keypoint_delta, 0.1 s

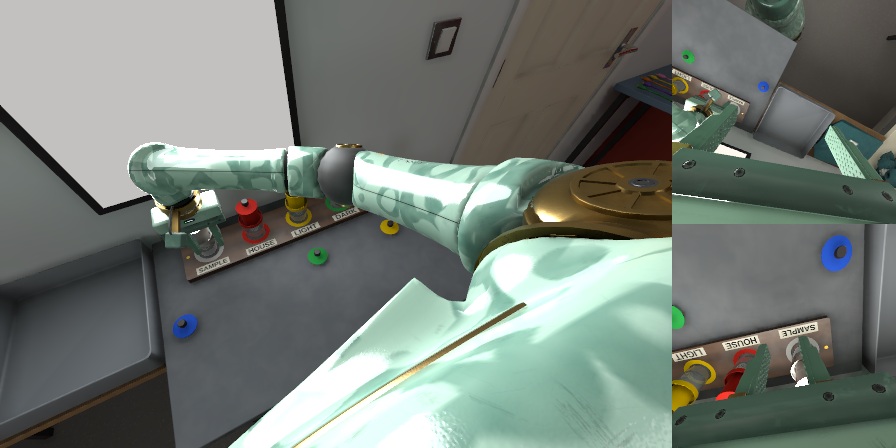R -272 494 330, 0 100 0, -90 0 -45, 37. L -342 161 89, 0 100 0, -75 0 -66, 110. Base. Head -41 52. Camera 631, 0 79 61, 100 0 0

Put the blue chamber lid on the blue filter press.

R481524459499501500500501500 B500500500 E501500
